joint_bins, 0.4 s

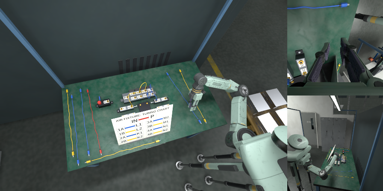R joints 33 98 -70 105 133 -105 -12, 545 185 152, -47 12 -88, -88 -12 45, 27. Torso joints 598. Base. Camera 277 730 1189, 39 -18 -90, -27 -96 8

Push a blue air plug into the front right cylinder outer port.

140 130 122 142 140 127 71 57 127 128 128 128
